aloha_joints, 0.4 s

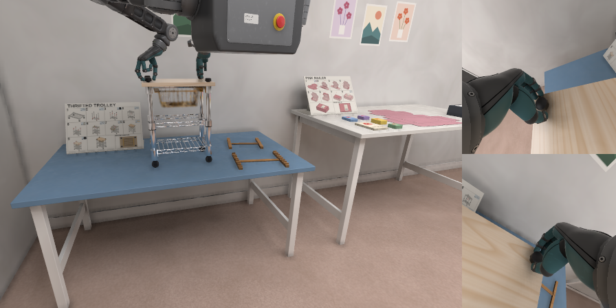R joints 99 35 -110 102 55 -73 94, 596 -140 440, 0 -1 -100, 95 -32 0, 21, tips 15 27 124, 23 64 125, 6 63 125, -10 42 56. L joints 102 27 -114 99 89 -105 164, 495 178 443, 0 -1 -100, 10 -99 1, 37, tips 15 -21 124, 24 -73 126, 7 -73 125, -10 -40 66. Torso joints 448. Base. Camera -745 534 529, 78 -52 -34, -54 -84 2
[1.788, 0.476, -1.993, 1.726, 1.549, -1.837, 2.864, 0.39, 0.015, -0.021, 0.124, 0.024, -0.073, 0.126, 0.007, -0.073, 0.125, -0.010, -0.040, 0.066, 1.721, 0.612, -1.928, 1.772, 0.963, -1.276, 1.649, 0.22, 0.015, 0.027, 0.124, 0.023, 0.064, 0.125, 0.006, 0.063, 0.125, -0.010, 0.042, 0.056, 0.448, 0.000, 0.000, 0.000]

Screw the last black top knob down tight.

[1.787, 0.475, -1.994, 1.724, 1.548, -1.835, 2.863, 0.39, 0.015, -0.021, 0.124, 0.024, -0.073, 0.126, 0.007, -0.073, 0.125, -0.010, -0.040, 0.066, 1.660, 0.383, -1.863, 1.508, 1.141, -1.708, 2.196, 0.07, 0.019, 0.054, 0.114, 0.021, 0.051, 0.121, 0.005, 0.050, 0.120, -0.010, 0.043, 0.056, 0.448, 0.000, 0.000, 0.000]
